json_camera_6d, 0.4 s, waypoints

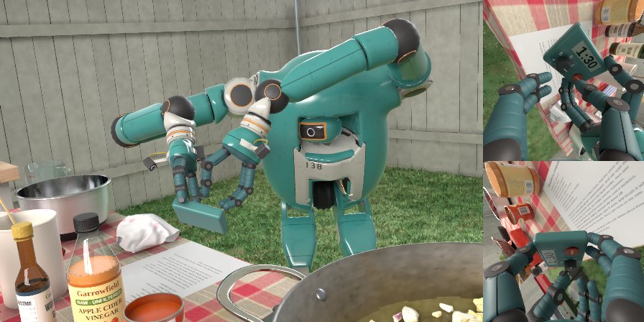R -107 91 949, 14 85 -51, 11 50 86, 74, tips 0 -49 145, 12 42 147, -12 42 147. L -49 70 972, -48 87 -11, -76 -47 -45, 36, tips 0 27 146, 12 -25 147, -12 -26 147. Camera 401, -9 -98 -20
{"right": {"position": [-0.107, 0.091, 0.949], "rotation": [-0.985, 0.173, 0.021, 0.106, 0.497, 0.861], "gripper": 0.074, "thumb": [0.000, -0.049, 0.145], "index": [0.012, 0.042, 0.147], "middle": [-0.012, 0.042, 0.147]}, "left": {"position": [-0.049, 0.070, 0.972], "rotation": [0.445, 0.137, -0.885, -0.756, -0.473, -0.453], "gripper": 0.036, "thumb": [0.000, 0.027, 0.146], "index": [0.012, -0.025, 0.147], "middle": [-0.012, -0.026, 0.147]}}

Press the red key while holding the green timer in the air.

{"right": {"position": [-0.107, 0.090, 0.949], "rotation": [-0.984, 0.175, 0.021, 0.107, 0.499, 0.860], "gripper": 0.059, "thumb": [0.000, -0.020, 0.141], "index": [0.012, 0.019, 0.143], "middle": [-0.012, 0.020, 0.143]}, "left": {"position": [-0.061, 0.074, 0.982], "rotation": [0.398, 0.439, -0.805, -0.708, -0.412, -0.574], "gripper": 0.036, "thumb": [0.000, 0.027, 0.146], "index": [0.012, -0.026, 0.147], "middle": [-0.012, -0.026, 0.147]}}
